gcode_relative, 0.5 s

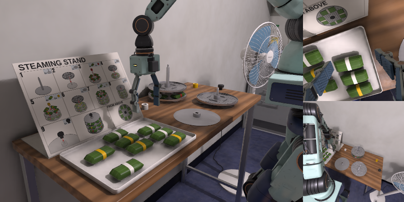R 481 245 95, -5 1 -100, -17 -98 0, 98. Base. Camera 11 917 379, 53 -79 -31, -83 -56 1

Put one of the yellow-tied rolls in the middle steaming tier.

G91 G1 X-16.2 Y108.8 Z-21.9 A-0.8 B-2.6 C8.1 S97.6
